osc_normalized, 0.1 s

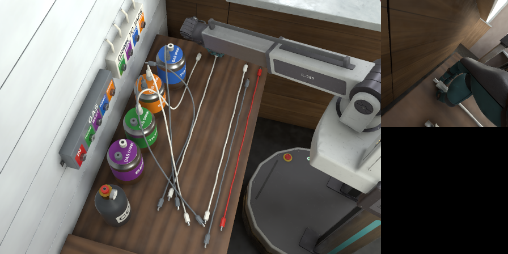R 678 -195 776, 2 -14 -99, -87 -50 5, 25, tips 15 27 122, 23 66 123, 6 68 123, -9 32 79, -18 32 70. Base. Camera 168 864 2155, 26 -42 -87, -85 -53 0

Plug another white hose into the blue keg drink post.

[0.000, 0.000, 0.000, 0.000, 0.000, 0.000, 0.92, 0.000, 0.007, 0.001, 0.000, -0.006, -0.001, 0.000, -0.006, 0.000, 0.000, 0.000, 0.000, 0.000, 0.000, 0.000, 0.000, 0.000, 0.000]
